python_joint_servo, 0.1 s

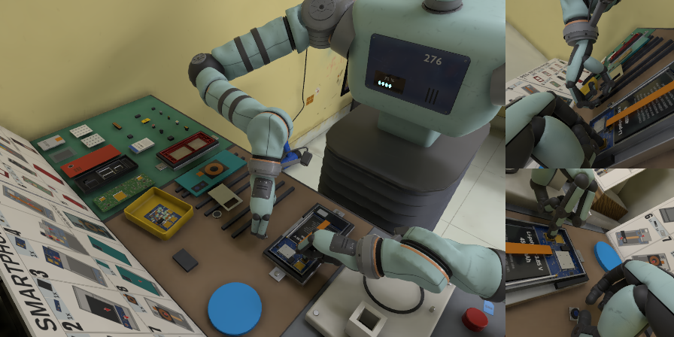R joints 62 52 -62 123 55 -78 79, 480 -76 18, 4 3 -100, 87 50 5, 3, tips 14 28 90, 15 50 92, 6 37 62. L joints 47 49 -47 110 89 -40 -11, 474 30 26, 9 -41 -91, -31 86 -41, 0, tips 18 -37 67, 14 -42 105, 5 -37 62. Torso joints 162. Base. Camera 804 197 537, -56 -52 -64, -69 73 1
right.servo_j([1.079, 0.913, -1.091, 2.142, 0.963, -1.368, 1.372])
right.gripper.move(0.003)
right.move_thumb(0.014, 0.028, 0.090)
right.move_index(0.015, 0.050, 0.092)
right.move_middle(0.006, 0.037, 0.062)
left.servo_j([0.828, 0.861, -0.828, 1.927, 1.556, -0.692, -0.200])
left.gripper.move(0.000)
left.move_thumb(0.018, -0.037, 0.067)
left.move_index(0.014, -0.042, 0.105)
left.move_middle(0.005, -0.037, 0.062)
torso.move(0.162)
base.move(0.000, 0.000, 0.000)

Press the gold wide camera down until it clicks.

right.servo_j([1.080, 0.914, -1.090, 2.144, 0.964, -1.371, 1.374])
right.move_thumb(0.014, 0.029, 0.090)
left.servo_j([0.833, 0.860, -0.832, 1.927, 1.548, -0.699, -0.185])
left.move_index(0.015, -0.038, 0.103)
left.move_middle(0.005, -0.037, 0.063)
